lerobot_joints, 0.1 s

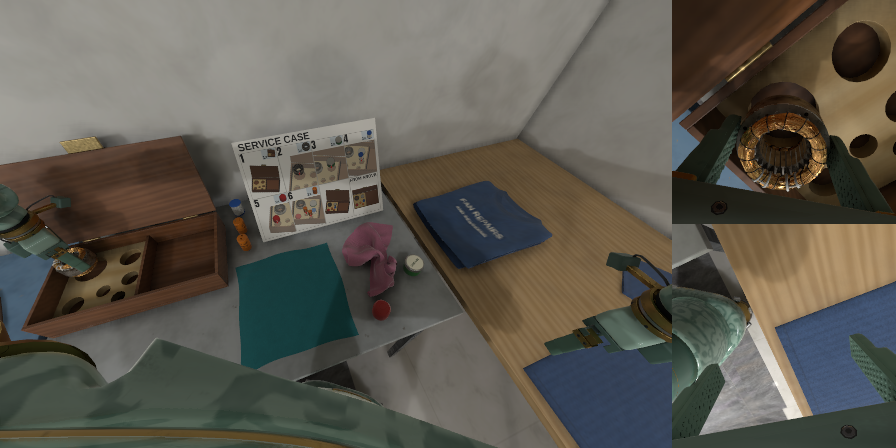R joints 79 86 -91 127 106 -92 45, 329 -383 165, -1 0 -100, 42 -91 0, 110. L joints 63 83 -100 42 141 -72 -46, 253 759 80, -2 -1 -100, -29 -96 1, 73. Torso joints 359. Base. Head 14 52. Camera 132 20 609, 60 15 -78, 25 -97 0
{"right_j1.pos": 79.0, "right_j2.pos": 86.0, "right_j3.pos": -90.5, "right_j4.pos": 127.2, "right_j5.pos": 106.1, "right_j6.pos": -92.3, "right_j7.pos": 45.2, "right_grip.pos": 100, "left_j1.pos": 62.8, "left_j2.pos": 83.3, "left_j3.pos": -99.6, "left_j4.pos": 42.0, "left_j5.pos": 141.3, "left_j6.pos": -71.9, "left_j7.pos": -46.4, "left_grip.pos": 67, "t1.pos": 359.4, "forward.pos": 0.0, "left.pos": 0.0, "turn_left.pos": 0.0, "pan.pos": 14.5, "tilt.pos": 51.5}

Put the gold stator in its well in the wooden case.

{"right_j1.pos": 78.9, "right_j2.pos": 86.1, "right_j3.pos": -90.6, "right_j4.pos": 127.2, "right_j5.pos": 106.1, "right_j6.pos": -92.2, "right_j7.pos": 45.1, "right_grip.pos": 100, "left_j1.pos": 63.3, "left_j2.pos": 83.7, "left_j3.pos": -99.4, "left_j4.pos": 42.9, "left_j5.pos": 140.6, "left_j6.pos": -72.2, "left_j7.pos": -45.8, "left_grip.pos": 57, "t1.pos": 359.5, "forward.pos": 0.0, "left.pos": 0.0, "turn_left.pos": 0.0, "pan.pos": 14.5, "tilt.pos": 51.4}
